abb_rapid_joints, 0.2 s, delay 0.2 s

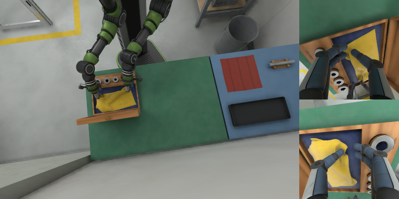R joints 60 -17 111 27 -59 138, 291 -489 43, 5 -2 -100, -91 42 -6, 24, tips 0 -21 145, 12 20 147, -12 20 147. L joints -64 18 73 -23 -45 -152, 384 -300 70, 16 -11 -98, 70 -69 19, 8, tips 0 13 145, 12 -12 147, -12 -12 147. Torso joints 758. Base. Camera 698 -356 1111, -16 11 -98, 55 83 0
T_ROB_R: MoveAbsJ [59.8,-17.3,110.6,27.3,-58.8,137.8], vmax, fine, tool0;
T_ROB_R: g_MoveTo 24.0;
T_ROB_R: Set_thumb [0.0,-21.4,145.2];
T_ROB_R: Set_index [11.5,19.6,146.6];
T_ROB_R: Set_middle [-11.5,19.9,146.5];
T_ROB_L: MoveAbsJ [-63.9,18.2,73.2,-23.2,-44.6,-152.0], vmax, fine, tool0;
T_ROB_L: g_MoveTo 8.1;
T_ROB_L: Set_thumb [0.0,13.0,145.3];
T_ROB_L: Set_index [11.5,-12.3,147.0];
T_ROB_L: Set_middle [-11.5,-12.1,147.0];
Set_torso [757.8];
Set_base [0.0,0.0,0.0];

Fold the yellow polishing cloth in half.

T_ROB_R: MoveAbsJ [60.0,-17.3,116.2,26.1,-64.0,140.6], vmax, fine, tool0;
T_ROB_R: g_MoveTo 24.6;
T_ROB_R: Set_thumb [0.0,-21.1,145.4];
T_ROB_R: Set_index [11.5,19.6,146.3];
T_ROB_R: Set_middle [-11.5,19.5,146.3];
T_ROB_L: MoveAbsJ [-63.9,18.2,73.6,-23.1,-45.0,-152.1], vmax, fine, tool0;
T_ROB_L: Set_index [11.5,-12.2,147.0];
T_ROB_L: Set_middle [-11.5,-11.9,147.0];
Set_base [0.1,0.1,0.0];
